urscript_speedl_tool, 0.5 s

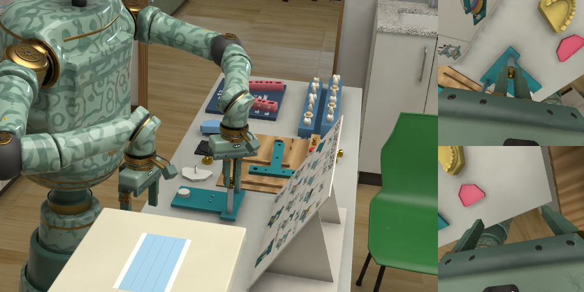R -138 853 1400, 0 100 0, -40 0 -92, 110. L 68 864 1585, 0 100 0, -95 0 -30, 12. Base. Camera 974, 2 44 90, 100 -4 0

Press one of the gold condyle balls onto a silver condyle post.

speedl(in_tool([0.000, 0.000, 0.000, 0.00, 0.00, 0.00]), a=5) # right
rq_move(0) # right
speedl(in_tool([0.002, -0.001, 0.011, 0.00, 0.00, 0.00]), a=5) # left
rq_move(254) # left
set_base([0.000, 0.000, 0.000])
